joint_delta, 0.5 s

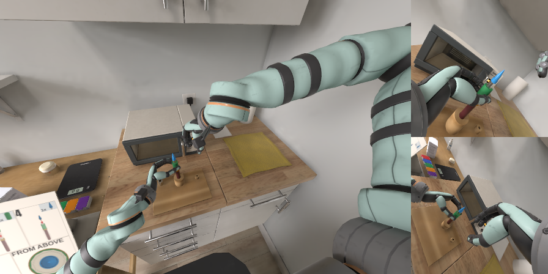R joints 124 68 -101 132 -118 63 -125, 398 -89 379, -1 -1 -100, 91 42 -2, 29, tips 13 18 104, 20 60 105, 6 60 105. L joints 21 28 -43 122 -3 -38 140, 435 -23 272, 26 -96 -7, -97 -26 0, 15, tips 13 -23 106, 19 -50 103, 4 -51 103. Torso joints 296. Base. Camera 113 -27 674, 71 -24 -66, -30 -95 2

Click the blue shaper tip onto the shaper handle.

R500500500500500500500501t500500500i500500500m500500500 L442587541551517556493520t500508498i500487501m500489502
